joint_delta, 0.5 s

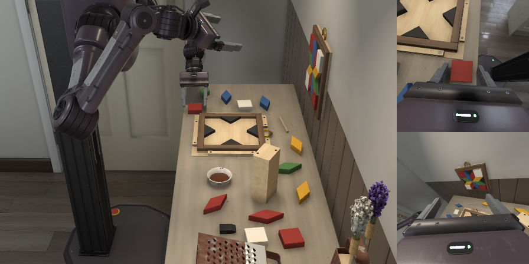R joints -7 65 51 139 -66 12 -60, 436 -228 447, 72 60 -35, 49 -79 -36, 110. L joints -1 58 -28 119 -58 -6 -153, 318 115 29, 3 -66 -75, -100 -5 0, 70. Torso joints 810. Base. Camera 433 -1502 939, -5 84 -54, 100 5 -2

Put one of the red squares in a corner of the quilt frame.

L500498497495502499494500 B500500500
